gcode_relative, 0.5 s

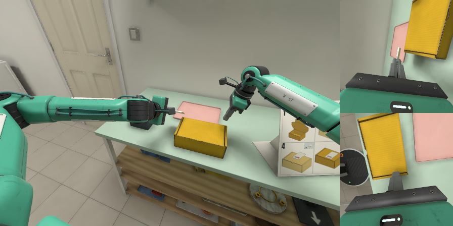R 706 -28 156, 0 26 -96, 100 2 0, 0. L 639 213 181, 85 -26 -46, -48 0 -88, 0. Base. Head 21 34. Camera 138 33 533, 77 29 -57, 35 -94 0

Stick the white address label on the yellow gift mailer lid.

T1 G91 G1 X0.2 Y-0.4 Z-0.1
T2 G91 G1 X1.4 Y-111.8 Z2.4 A0.0 B1.5 C0.2 S0.1
